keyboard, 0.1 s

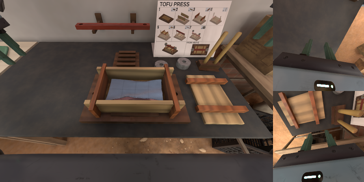R 452 165 340, 0 100 -1, 0 1 100, 43. L -417 195 281, 1 100 -1, -2 -1 -100, 40. Base. Head 0 55. Camera 407, 0 82 57, 100 0 0

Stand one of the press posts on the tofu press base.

B 5 1 0.0
